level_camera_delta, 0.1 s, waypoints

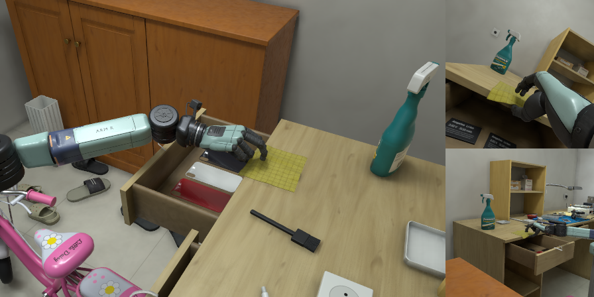R 115 580 725, 72 68 -8, 64 -71 -30, 29, tips 15 25 124, 24 70 125, 6 69 125, -10 40 65, -21 39 59. Camera 720, 4 61 79, 100 -6 0

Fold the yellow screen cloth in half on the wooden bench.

R498499501500500500496t500502500i500497500m500498500r500500501l500500501
